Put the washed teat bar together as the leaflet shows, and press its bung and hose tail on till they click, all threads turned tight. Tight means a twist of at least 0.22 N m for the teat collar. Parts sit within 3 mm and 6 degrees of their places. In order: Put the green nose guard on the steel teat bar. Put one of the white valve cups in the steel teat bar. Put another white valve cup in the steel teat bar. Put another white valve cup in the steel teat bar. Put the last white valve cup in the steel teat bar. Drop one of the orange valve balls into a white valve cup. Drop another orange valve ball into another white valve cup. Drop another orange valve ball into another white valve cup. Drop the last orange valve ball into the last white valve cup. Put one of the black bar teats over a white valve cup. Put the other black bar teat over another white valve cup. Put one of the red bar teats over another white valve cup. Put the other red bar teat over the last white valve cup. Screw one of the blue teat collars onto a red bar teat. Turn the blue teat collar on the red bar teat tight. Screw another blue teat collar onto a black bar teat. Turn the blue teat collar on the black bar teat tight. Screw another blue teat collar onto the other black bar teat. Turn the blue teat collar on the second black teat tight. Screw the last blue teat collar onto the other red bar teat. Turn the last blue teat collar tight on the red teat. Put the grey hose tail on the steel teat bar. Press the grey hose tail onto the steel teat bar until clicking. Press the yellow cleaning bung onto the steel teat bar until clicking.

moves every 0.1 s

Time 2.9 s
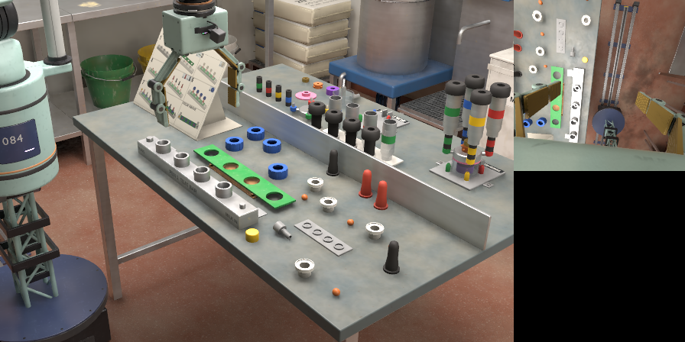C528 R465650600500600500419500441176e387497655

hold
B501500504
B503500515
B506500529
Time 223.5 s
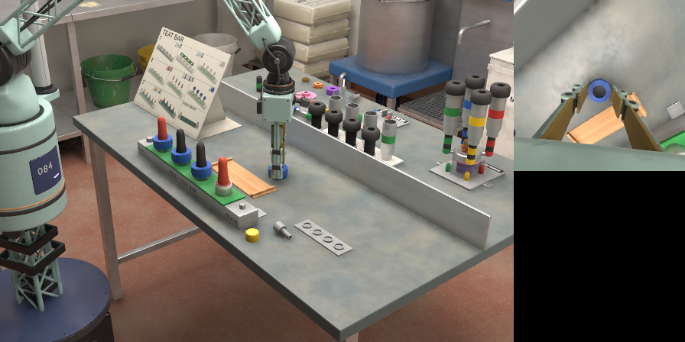C528 R513727683500600500486500401055e438552693

hold
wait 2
R500495500
R500489499500497500500
R498476497500487500500
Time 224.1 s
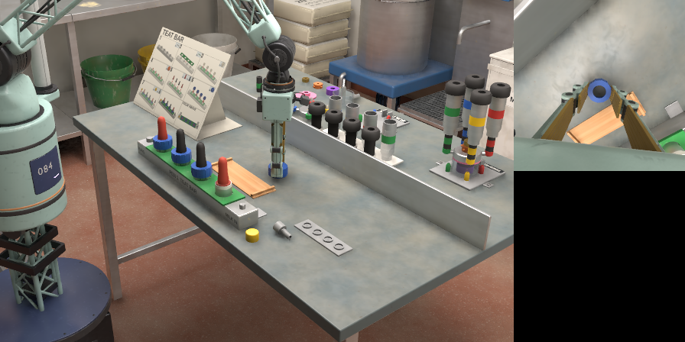C528 R513725682500600500488500401055e437551693

R495467494500476500500
R491462489500469501500
R488466485500465501500
R486470481500464501500
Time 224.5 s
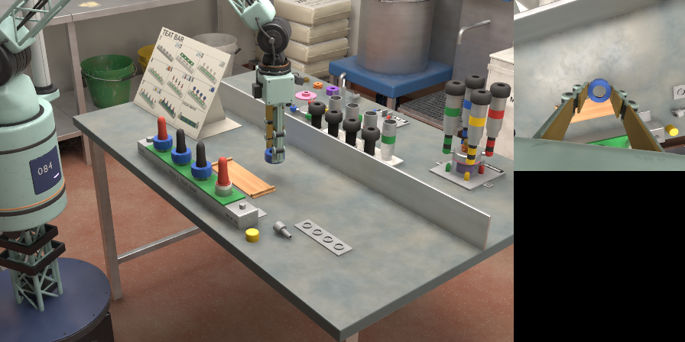C528 R509711678501600500531500405055e428541692

R484473480500464501500
R484478480500464501500
R484480479499464501500
R483482479499465501500
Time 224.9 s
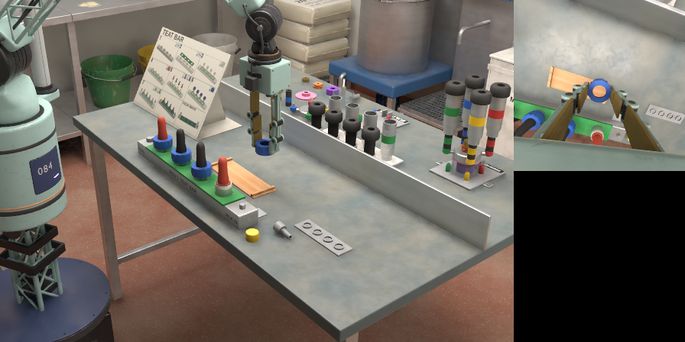C528 R502700669501600500576499435055e419533687

R482483479499465501500
R483485479499465501500
R483484478500464501500
R482486478500465501500
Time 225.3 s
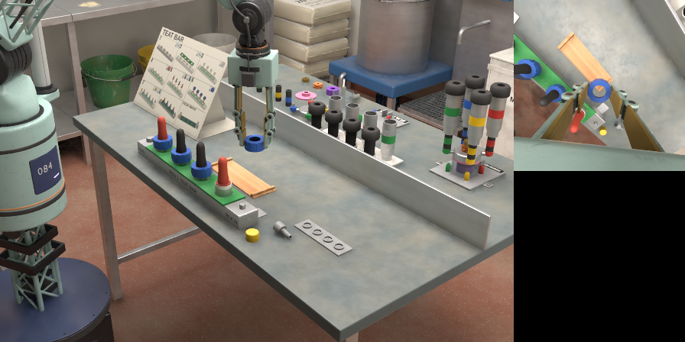C528 R495693660501600500599499483055e411527683

R482486477499465501500
R481486476499465501500
R480486475499465501500
R478486474499466501500
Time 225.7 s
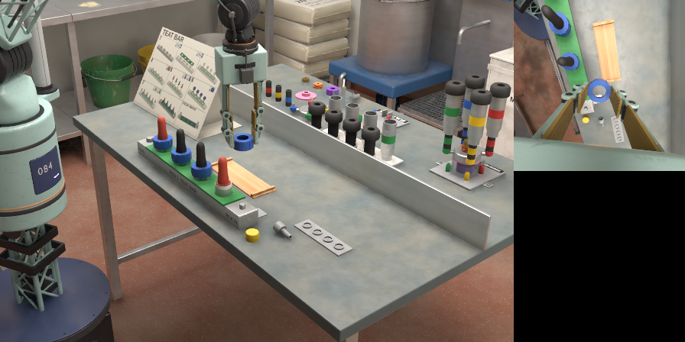C528 R487687650501600500594499535055e404523678

R477486473499467501500
R478489471499470501500
R478493472500475501500
R485504481500483501500
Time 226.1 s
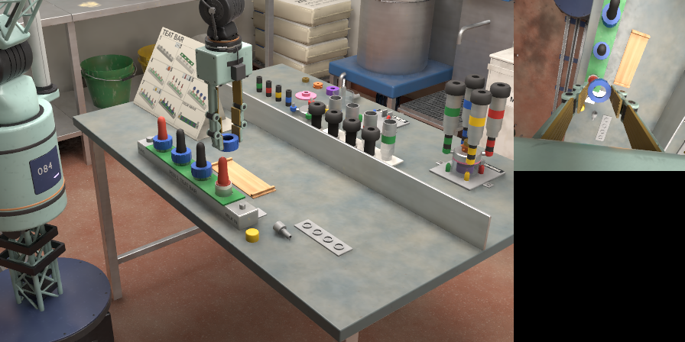C528 R477682638501600501569499572055e396519673

R492512490499491501500
R498513497498496501500
R499508499
R500503500
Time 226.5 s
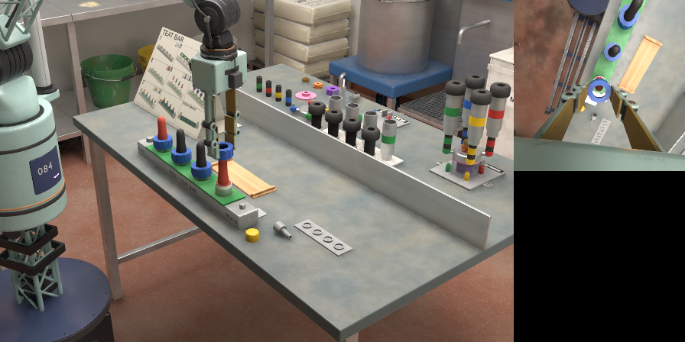C528 R475687635500600500562500578055e397520671

hold
hold
R500505500
R500513500
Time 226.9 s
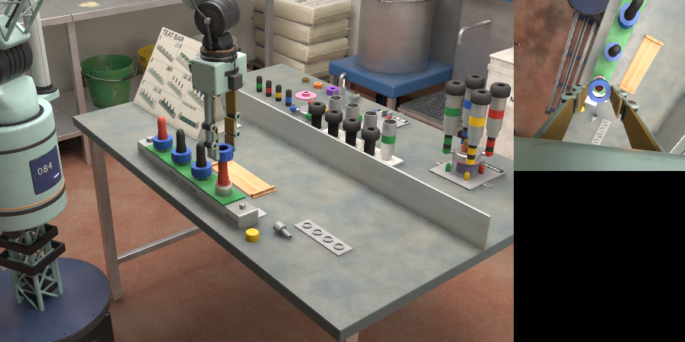C528 R475688635500600500562500578055e398521671

R500525500
R500533500
R500537500
R500534501
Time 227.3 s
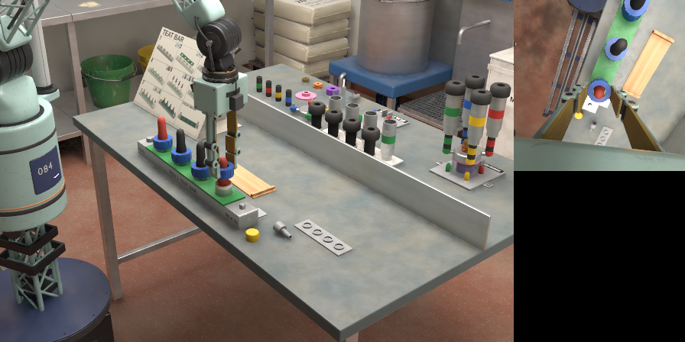C528 R475702635499600500562500578055e405527668

R500525501
R500517500
R499509500
R500505500
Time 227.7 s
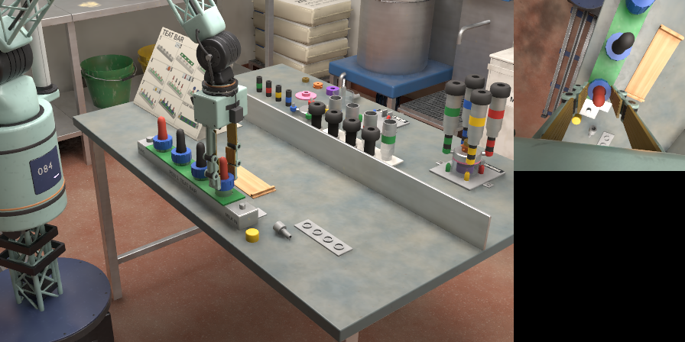C528 R475709635500600500562500578055e409531666

R500502500
R500503500
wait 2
R500503500500517500500
R500503500500534500500
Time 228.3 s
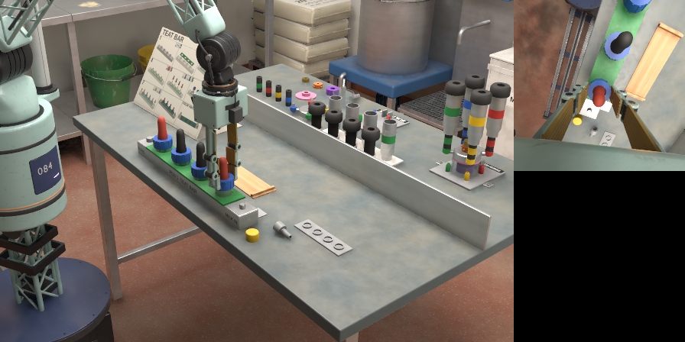C528 R475709635500600500570500572055e410531666

R500503500500541500500
R500503500500541500500
R500503500500542500500
R500503500500542500500
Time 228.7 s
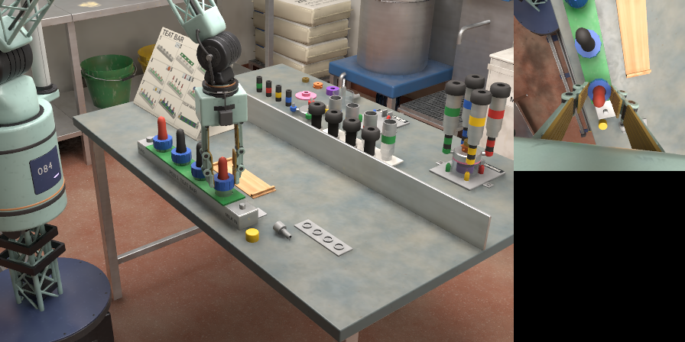C528 R475709635500600500598500519055e410531666

R500503500500541500500
R500503500500541500500
R500503500500542500500
R500502500500541500500
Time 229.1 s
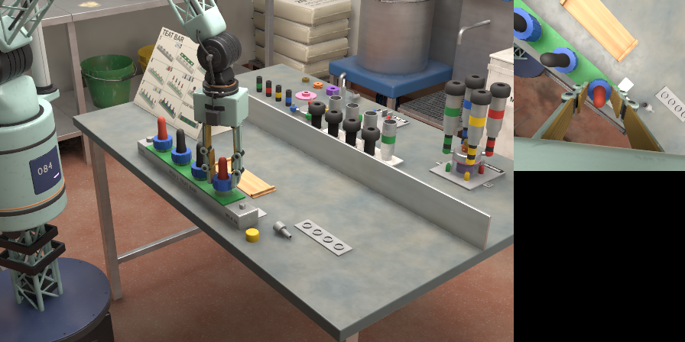C528 R475709635500600500591500458055e410531666

R500502500500541499500
R500502500500542499500
R500502500500542500500
R500502500500541500500
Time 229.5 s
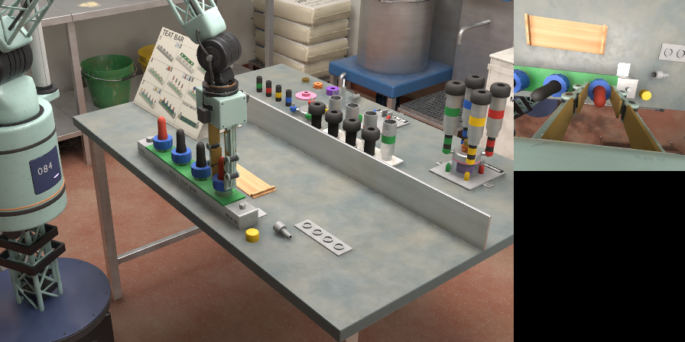C528 R475710635500600500550500413055e410531665

R500502500500541500500
R500502500500541500500
R500502500500541500500
R500502500500541500500
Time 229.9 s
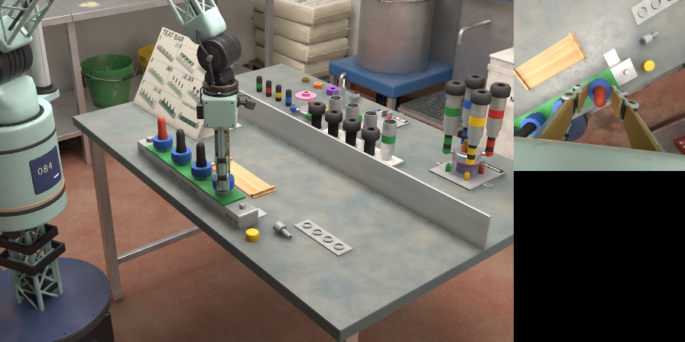C528 R475710635500600500491500400055e410532665

R500502500500542500500
R500502500500542500500
R500502500500541500500
R500502500500541500500
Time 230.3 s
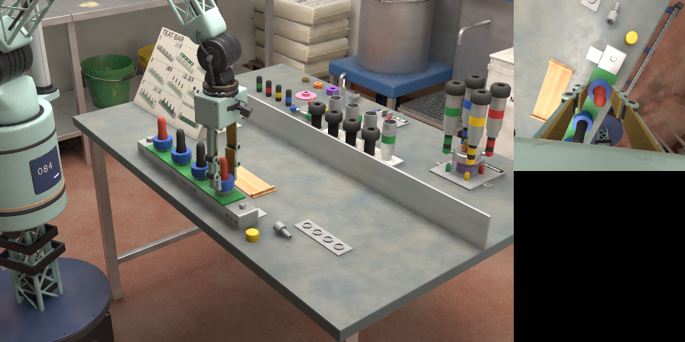C528 R475710635500600500435500424055e410532665

R500502500500542500500
R500502500500542500500
R500502500500542500500
R500502500500541500500
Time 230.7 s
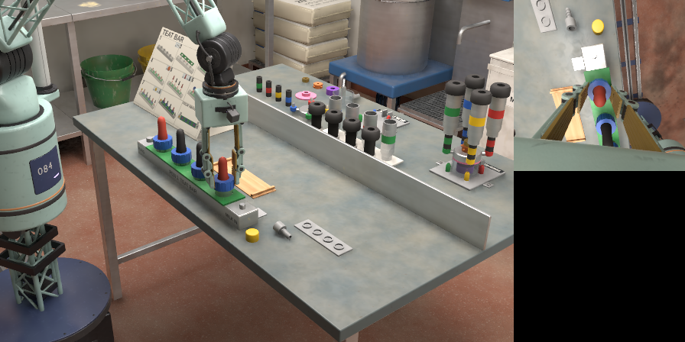C528 R475710635500600500403500476055e410532665

R500502500500541500500
R500502500500541500500
R500502500500541500500
R500502500500541500500
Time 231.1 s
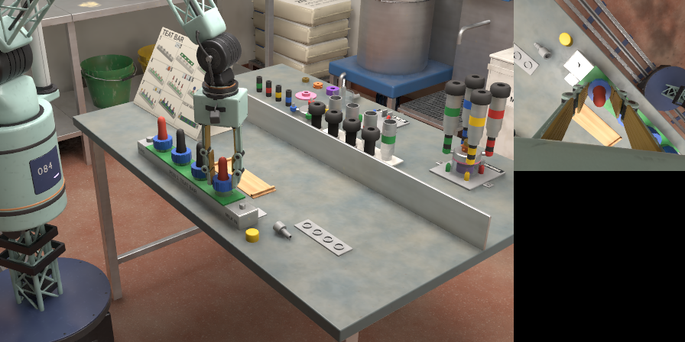C528 R475710635500600500407500535055e410532665

R500501500500542500500
R500501500500542500500
R500501500500541500500
R500501500500541500500
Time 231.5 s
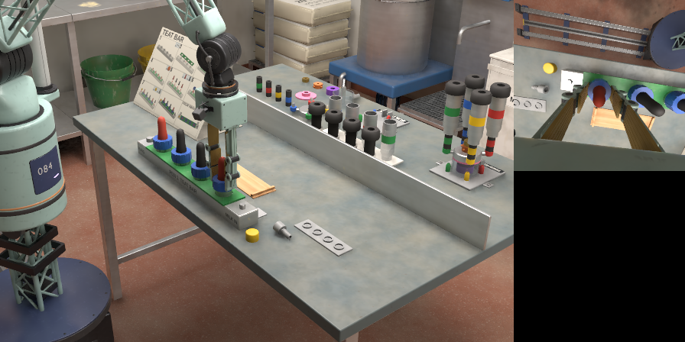C528 R475710635500600500445500583055e410532665

R500501500500541500500
R500501500500541500500
R500501500500541500500
R500501500500530500500
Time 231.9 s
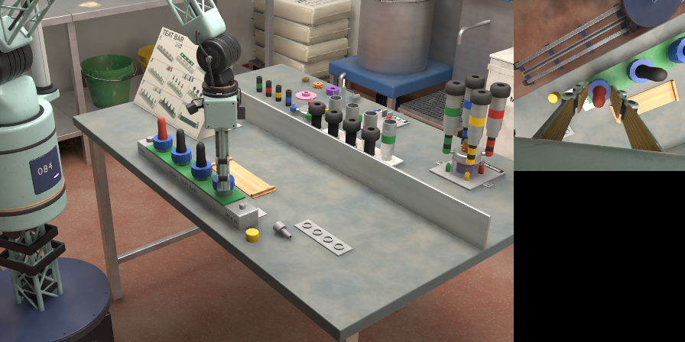C528 R475710635500600500503500600055e410532665

R500501500500514500500
hold
hold
R500501500500499500510
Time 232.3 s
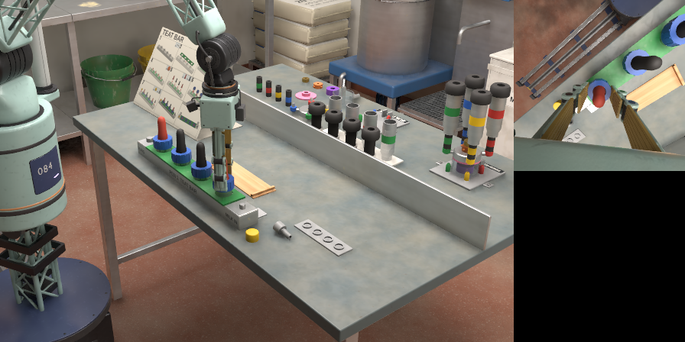C528 R475710635500600500516500599055e410532665

R500501500500499500508
hold
hold
R500500500500496500500
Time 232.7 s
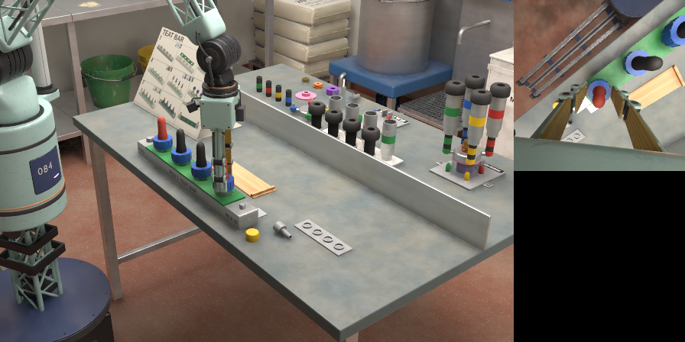C528 R475710635500600500515500599063e410532665

R500500500500481500500
R500500500500467500500
R500500500500460500500
R500500500500459500500
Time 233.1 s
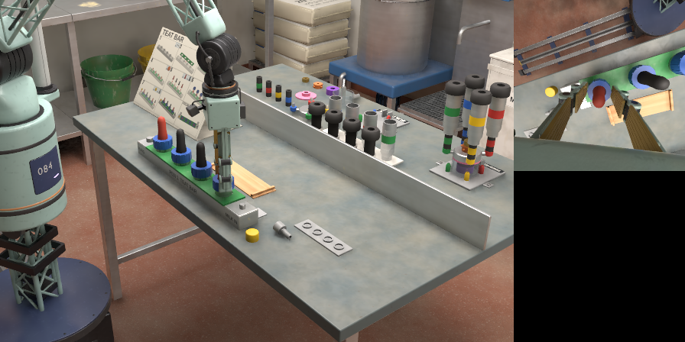C528 R475710635500600500474500597063e410532665

R500500500500459500500
R500500500500459500500
R500500500500459500500
R500500500500460500500
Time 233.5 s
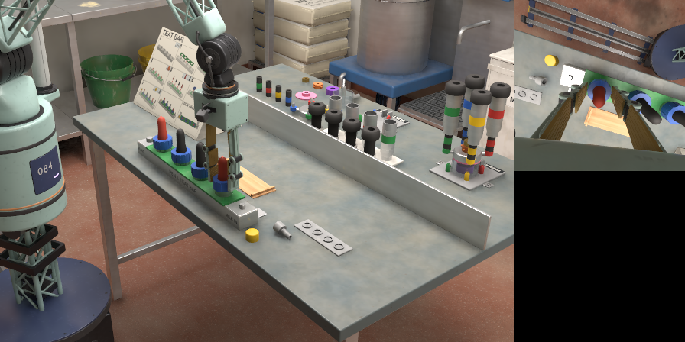C528 R475710635500600500422500563063e410532665

R500500500500460500500
R500500500500459500500
R500500500500459500500
R500500500500460500500
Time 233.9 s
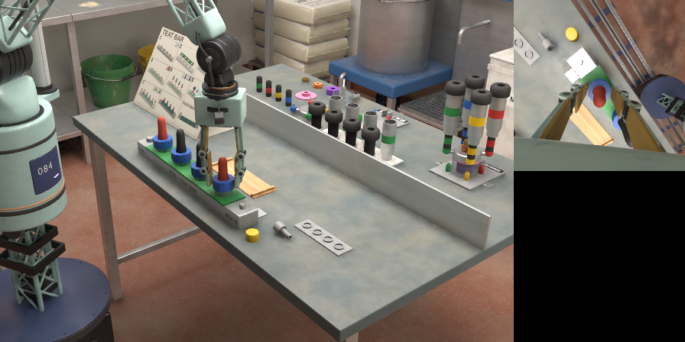C528 R475710635500600500400500507063e410532665

R500500500500460500500
R500500500500459500500
R500500500500459500500
R500500500500459500500
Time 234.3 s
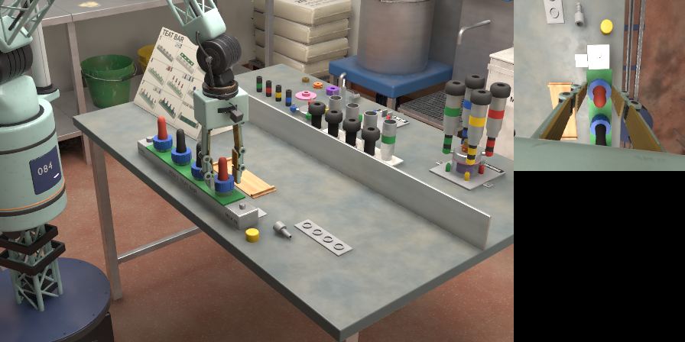C528 R475710635500600500414500448063e410532665

R500500500500459500500
R499500500500459500500
R499500500500459500500
R500500500500460500500
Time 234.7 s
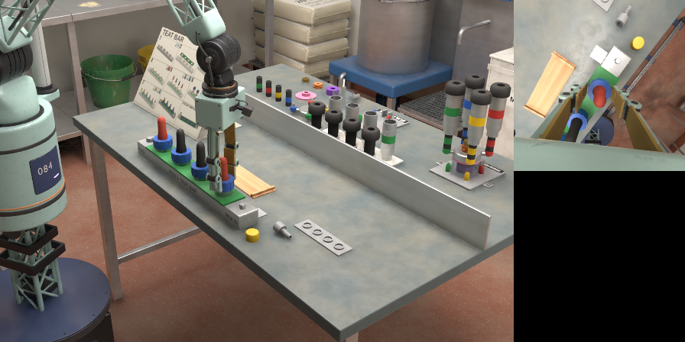C528 R475710635500600500461500408063e410532665

R500500500499460500500
R500500500499459500500
R500499500500459500500
R501500500500459500500
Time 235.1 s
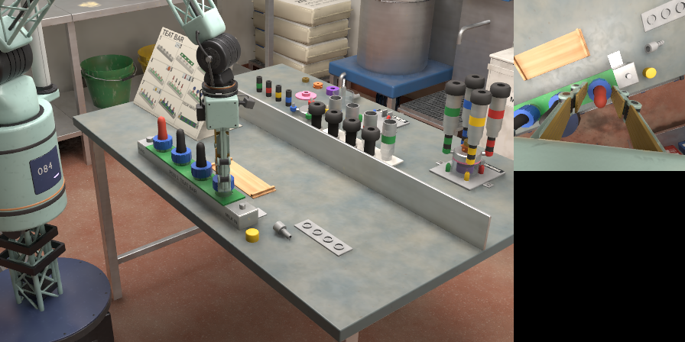C528 R475710635500600500520500402063e410532665

R500500500500459500500
R500500500500460500500
R500500500500460500500
R500500500500459500500
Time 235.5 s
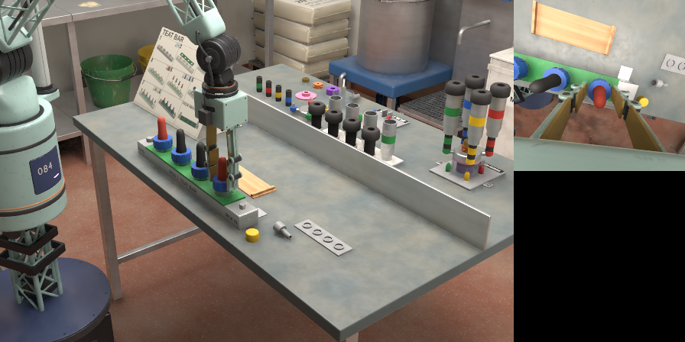C528 R475710635500600500573500432063e410532665

R500500500500459500500
R500500500500460500500
R500500500500460500500
R500500500500459500500
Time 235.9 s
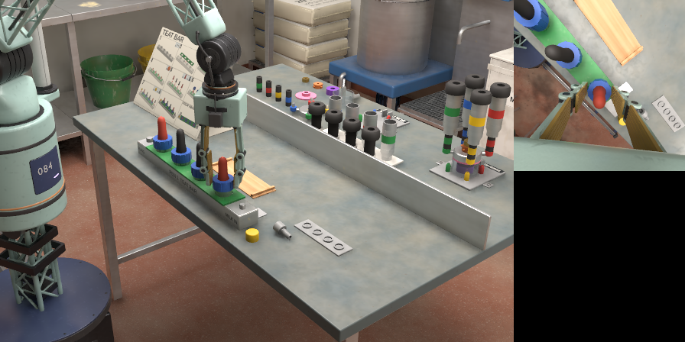C528 R475710635500600500599500487063e410532665

R500500500500459500500
R500500500500460500500
R500500500500459500497
R500500500500459500500
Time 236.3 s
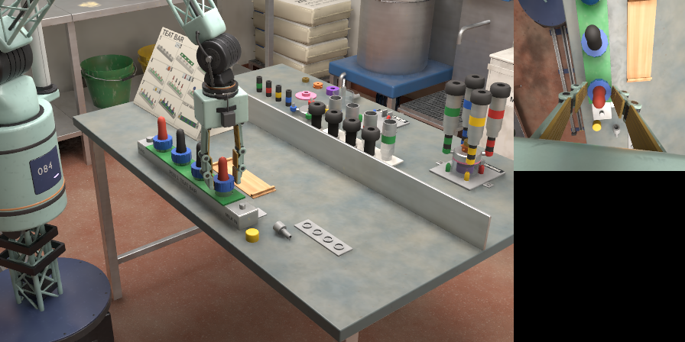C528 R475710635500600500589500547063e410532665

R500500500500460500500
R500500500500472500500
R500500500500488500500
hold
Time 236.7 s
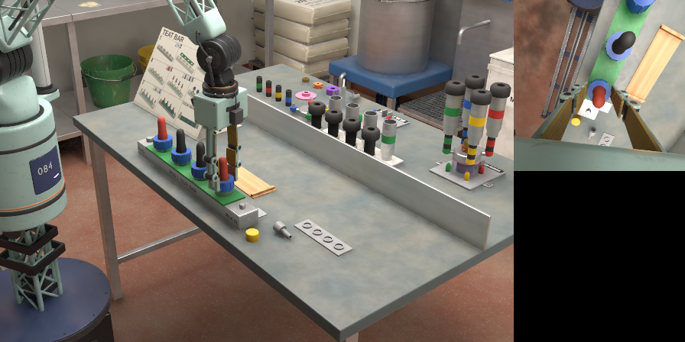C528 R475710635500600500562500578060e410532665

R500500500500501500491
hold
hold
hold
hold
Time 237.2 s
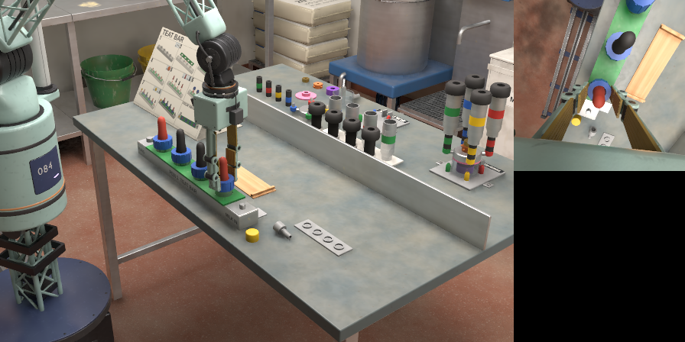C528 R475710635500600500563500578055e410532665

R500500500500512500500
R500500500500529500500
R500500500500538500500
R500500500500540500500
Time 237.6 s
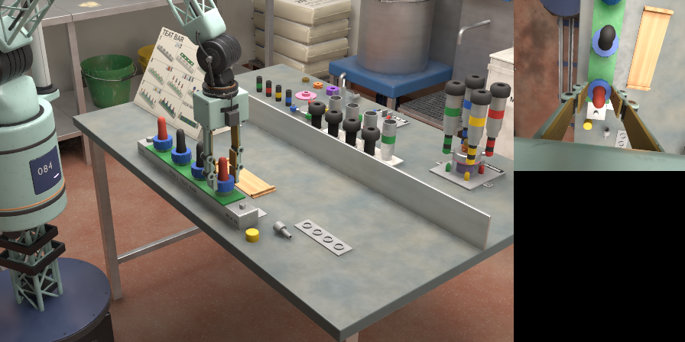C528 R475710635500600500586500551055e410532665

R500500500500541500500
R500500500500541500500
R500500500500541500500
R500500500500541500500
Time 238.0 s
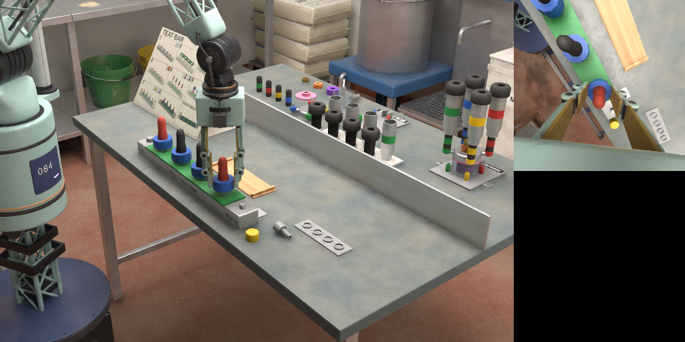C528 R475710635500600500600500492055e410532665

R500500500500541500500
R500500500500540500500
R500500500500541500500
R500500500500541500500
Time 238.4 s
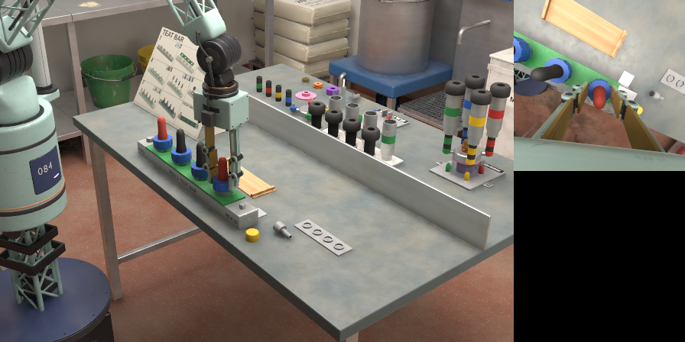C528 R475711635500600500577500436055e410532665

R500500500500541500500
R500500500500541500500
R500500500500540500500
R500500500500540500500
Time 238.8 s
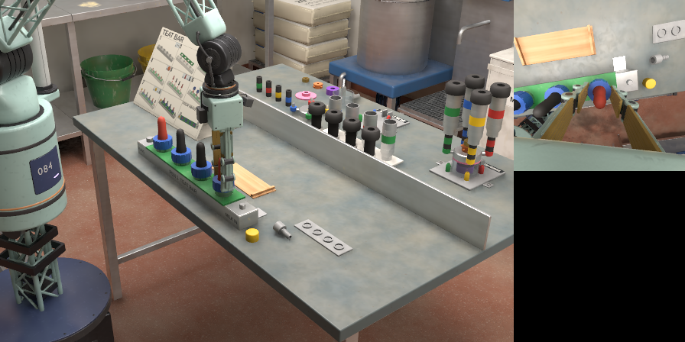C528 R475711635500600500526500403055e410532665

R499500500500541500500
R499500500500541500500
R500500500500541500500
R500500500500541500500
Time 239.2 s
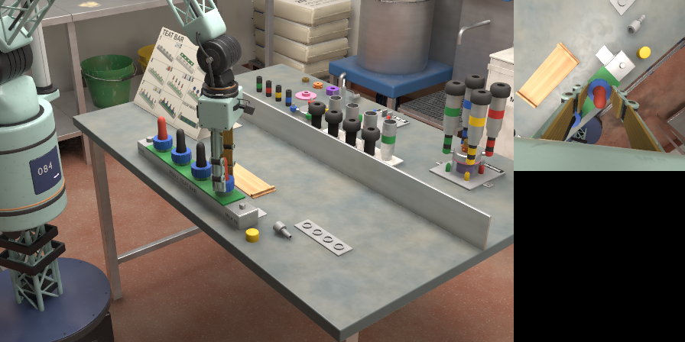C528 R475711635500600500465500406055e410532665

R500500500500540500500
R499500500500541500500
R500500500500541500500
R500500500500541500500
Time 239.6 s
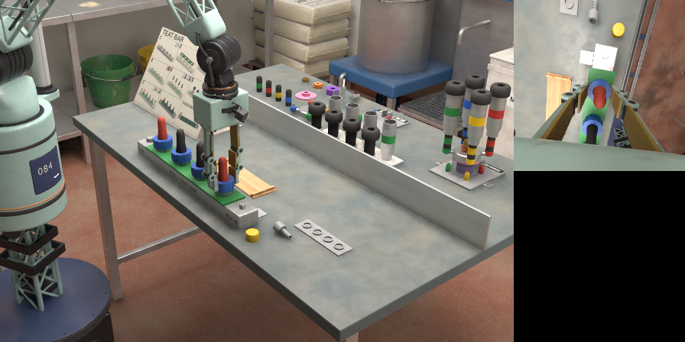C528 R475711635500600500417500444055e411532665

R500500500500541500500
R500500500500541500500
R500500500500540500500
R500500500500540500500
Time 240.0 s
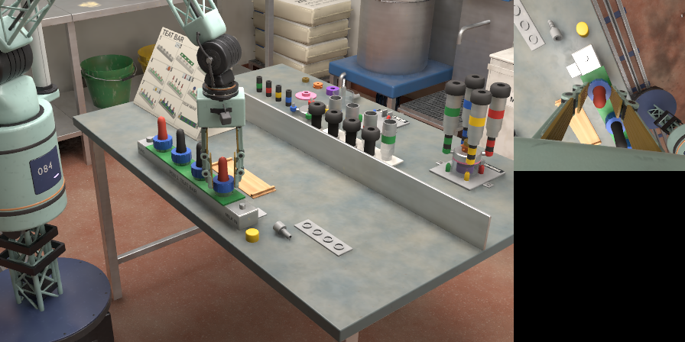C528 R475711635500600500400500501055e411532665

R500500500500541500500
R500500500500541500500
R500500500500541500500
R500500500500541500500
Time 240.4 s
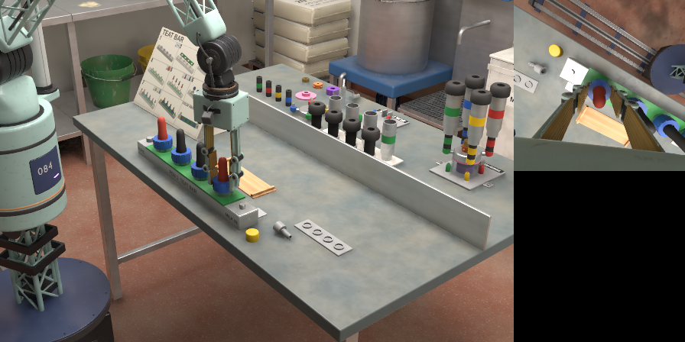C528 R475711635500600500419500559055e411532665

R500500500500541500500
R500500500500540500500
R500500500500541500500
R500500500500541500500
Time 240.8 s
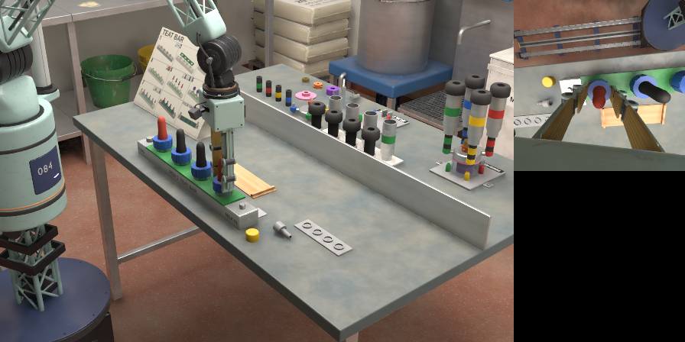C528 R475711635500600500469500595055e411532665

R500500500500540499500
R500500500500534500500
R500500500500519500500
hold
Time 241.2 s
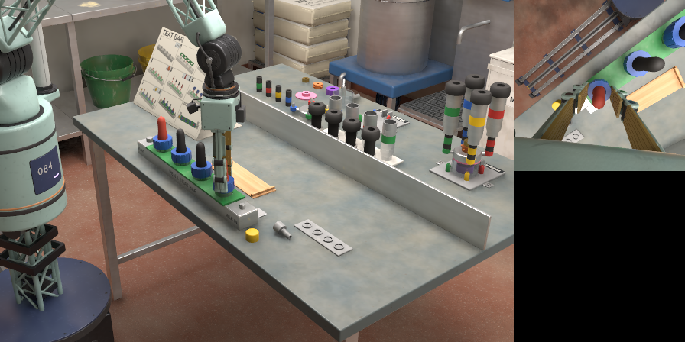C528 R475711635500600500515500599055e411532665

hold
R500500500500500500510
R500500500500500500508
hold
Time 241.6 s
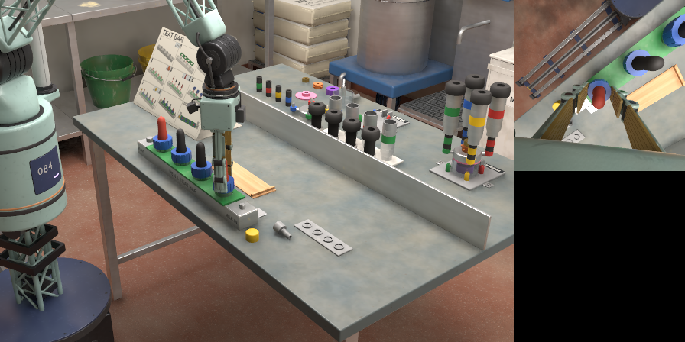C528 R475711635500600500515500599062e411532665

hold
R500500500500499500500
R500500500500486500500
R500500500500470500500
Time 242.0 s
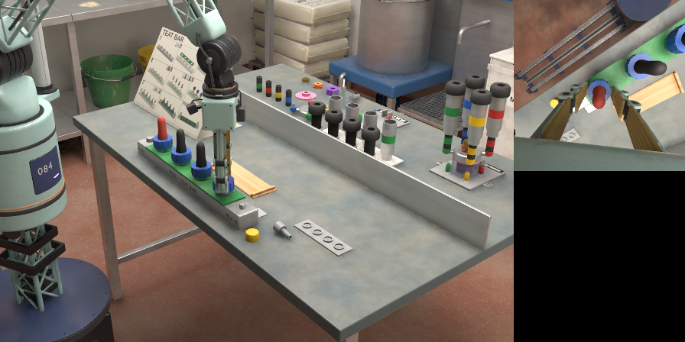C528 R475711635500600500501500600063e411532665

R500500500500462500500
R500500500500460500500
R500500500500460500500
R500500500500460500500
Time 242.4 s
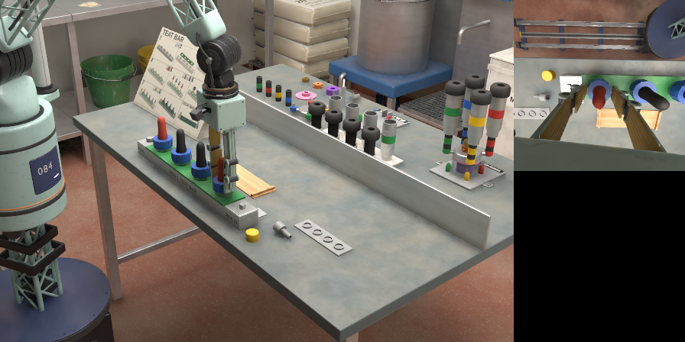C528 R475711635500600500444500583063e411532665

R500500500500460500500
R500500500500460500500
R500500500500460500500
R500500500500460500500
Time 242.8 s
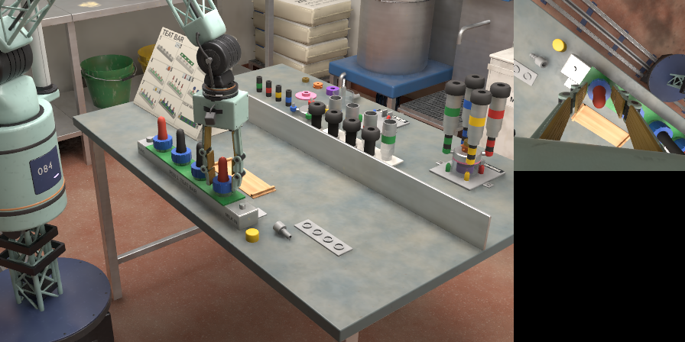C528 R475711635500600500407500536063e411532665

R500500500500460500500
R500500500500460500500
R500500500500460500500
R500500500500460500500
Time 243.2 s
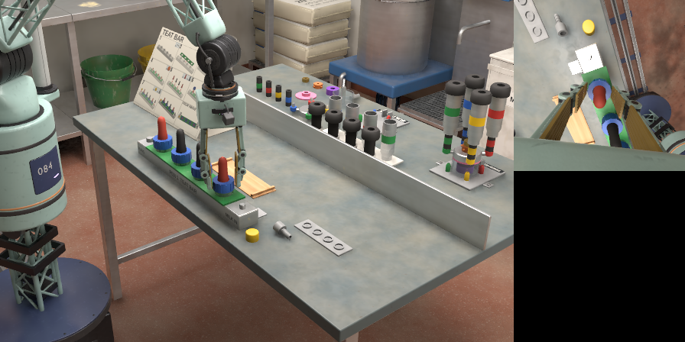C528 R475711635500600500403500476063e411532665

R500500500500460500500
R500500500500460500500
R500500500500460500500
R500500500500460500500
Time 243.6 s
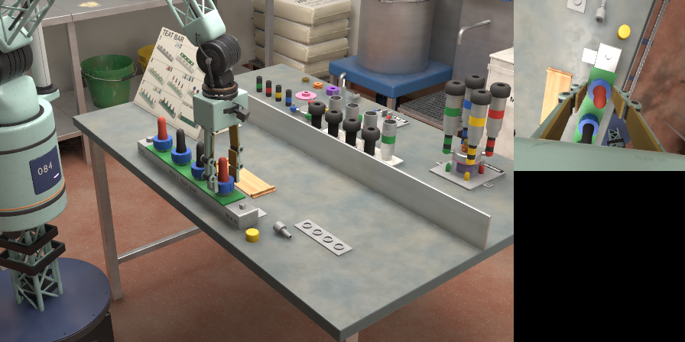C528 R475711635500600500434500425063e411532665

R500500500500460500500
R500500500499460500500
R500500500499460500500
R500500500500460500500
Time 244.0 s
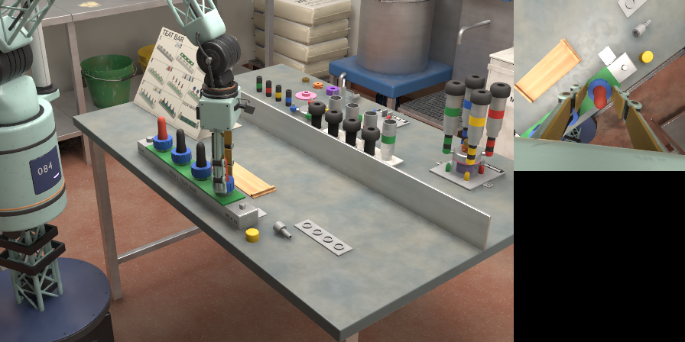C528 R475711635500600500489500401063e411532665

R500500500500460500500
R500500500500460500500
R500500500500460500500
R500500499500460500500
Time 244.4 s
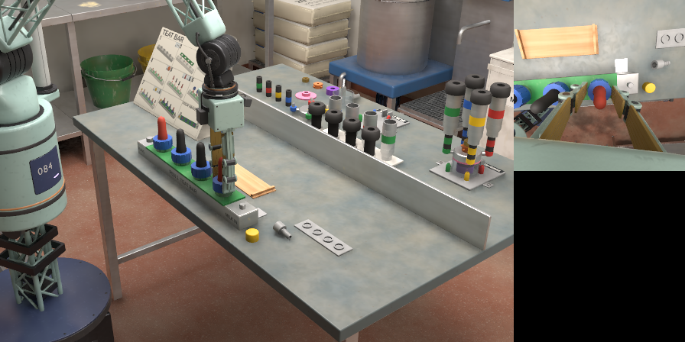C528 R475711635500600500547500412063e411532665

R500500500500460500500
R500500500500460500500
R500500500500460500500
R500500500499460500500
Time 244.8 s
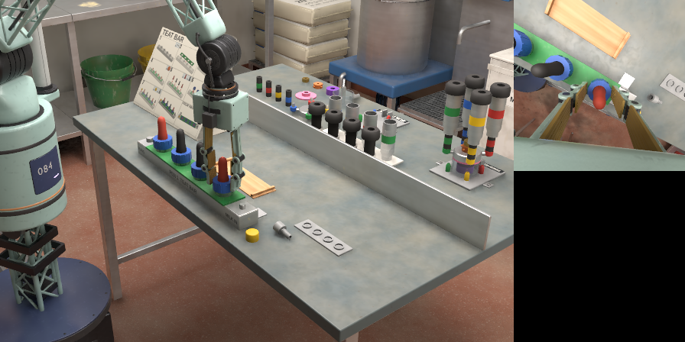C528 R475711635500600500589500455063e411532665

R500500500499460500500
R500500500500460500497
R500500500500460500500
R500500500500460500500
